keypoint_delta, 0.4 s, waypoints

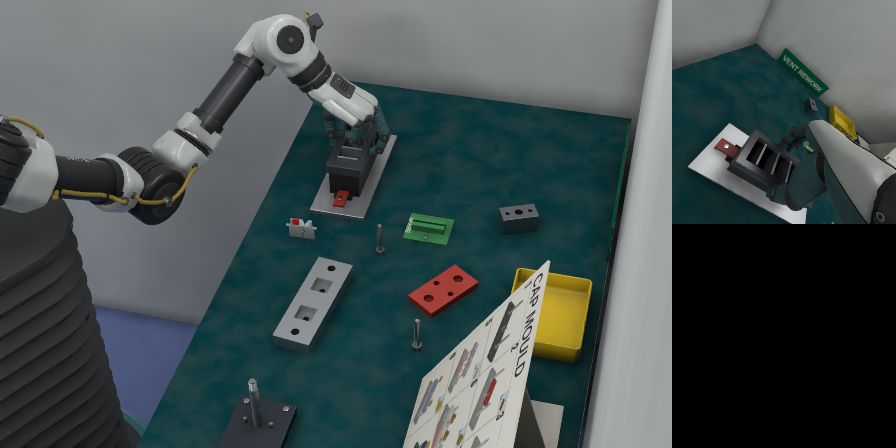R -16 1135 1443, 1 100 -1, 96 -2 -28, 50, tips 15 11 124, 24 76 125, 6 76 125, -10 43 56, -22 42 51. Base. Camera 1200, -3 67 74, 100 4 0

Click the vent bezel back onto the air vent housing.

R500514501511500492483501501t506553481i497473492m499473490r500499500l501500500 B500500500
